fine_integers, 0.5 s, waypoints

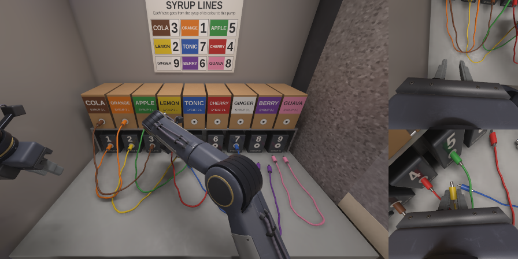R 582 71 79, 38 -27 -88, -58 -81 0, 16. L 342 387 217, 43 0 -90, 0 -100 0, 30. Base. Head 0 31. Camera 62 2 515, 86 0 -52, 0 -100 0
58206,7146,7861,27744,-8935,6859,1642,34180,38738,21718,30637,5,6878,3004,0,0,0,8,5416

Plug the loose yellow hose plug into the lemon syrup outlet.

60380,10065,17400,28841,-1466,11552,0,34177,38737,21721,30636,5,6879,3004,-2,0,0,-4,5437
